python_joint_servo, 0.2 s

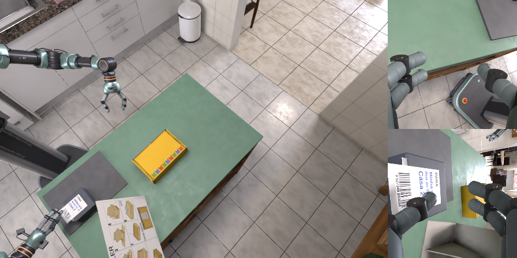R joints 19 33 76 96 -96 -74, 517 -263 169, 8 90 -44, 23 41 88, 36, tips 0 -27 145, 12 26 147, -12 27 147. L joints 13 39 87 82 -85 47, 523 313 134, 23 -67 -71, -73 -60 33, 59, tips 0 39 146, 12 -38 146, -12 -38 147. Torso joints 833. Base. Camera 1122 -166 1251, -12 39 -91, 96 28 -1
right.servo_j([0.334, 0.581, 1.323, 1.675, -1.669, -1.286])
right.gripper.move(0.036)
right.move_thumb(0.000, -0.027, 0.145)
right.move_index(0.012, 0.026, 0.147)
right.move_middle(-0.012, 0.027, 0.147)
left.servo_j([0.221, 0.685, 1.520, 1.423, -1.492, 0.826])
left.gripper.move(0.059)
left.move_thumb(0.000, 0.039, 0.146)
left.move_index(0.012, -0.038, 0.146)
left.move_middle(-0.012, -0.038, 0.147)
torso.move(0.833)
base.move(0.000, 0.000, 0.000)

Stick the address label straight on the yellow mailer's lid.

right.servo_j([0.334, 0.580, 1.326, 1.673, -1.668, -1.283])
left.servo_j([0.223, 0.686, 1.515, 1.425, -1.493, 0.821])
left.move_thumb(0.000, 0.038, 0.146)
left.move_middle(-0.012, -0.037, 0.147)
base.move(-0.013, -0.034, 0.033)
